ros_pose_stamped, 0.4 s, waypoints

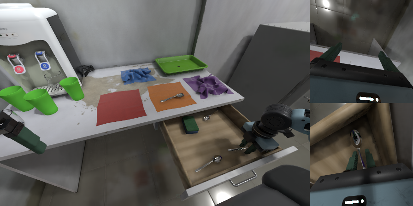R 339 -488 17, -7 1 -100, -97 22 7, 23. L 420 242 282, 0 0 -100, 0 100 0, 110. Base. Head -17 43. Camera 244 -24 514, 70 -22 -68, -29 -96 0
right_pose: {position: {x: 0.3386, y: -0.4875, z: 0.0168}, orientation: {x: 0.625, y: -0.780, z: -0.027, w: 0.023}}
right_gripper: {position: 0.0235}
left_pose: {position: {x: 0.4202, y: 0.2416, z: 0.2823}, orientation: {x: 0.000, y: 1.000, z: 0.000, w: 0.000}}
left_gripper: {position: 0.1100}
base: {forward: 0.0000, left: 0.0000, turn_left: 0.000}
head: {pan: -0.299, tilt: 0.752}

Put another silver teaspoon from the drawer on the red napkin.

right_pose: {position: {x: 0.3386, y: -0.4875, z: 0.0148}, orientation: {x: 0.625, y: -0.780, z: -0.027, w: 0.023}}
right_gripper: {position: 0.0005}
left_pose: {position: {x: 0.4209, y: 0.2408, z: 0.2815}, orientation: {x: 0.000, y: 1.000, z: 0.000, w: 0.000}}
base: {forward: -0.0006, left: -0.0004, turn_left: 0.000}
head: {pan: -0.301, tilt: 0.751}
